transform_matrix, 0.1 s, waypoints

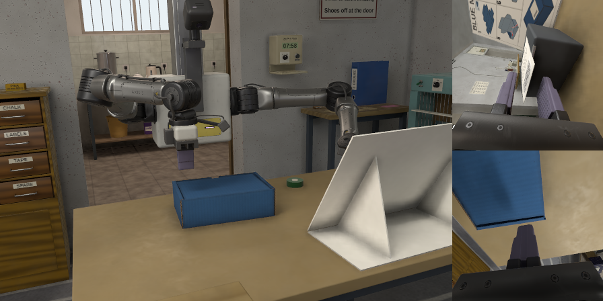R 645 -148 158, 0 0 -100, 100 -4 0, 0. L 598 487 76, 99 6 -9, -9 -1 -100, 34. Base. Camera 1599 -323 431, -93 27 -24, 29 96 -3
right matrix: 0.041 0.999 -0.002 0.645 0.999 -0.041 0.000 -0.148 0.000 -0.002 -1.000 0.158; gripper: 0.000
left matrix: 0.061 -0.087 0.994 0.598 -0.998 -0.008 0.060 0.487 0.003 -0.996 -0.087 0.076; gripper: 0.034
base: 0.000 0.000 0.000

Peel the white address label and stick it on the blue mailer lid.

right matrix: 0.041 0.999 -0.002 0.645 0.999 -0.041 0.000 -0.147 0.000 -0.002 -1.000 0.158
left matrix: 0.064 -0.092 0.994 0.606 -0.998 -0.008 0.064 0.487 0.002 -0.996 -0.092 0.076; gripper: 0.000
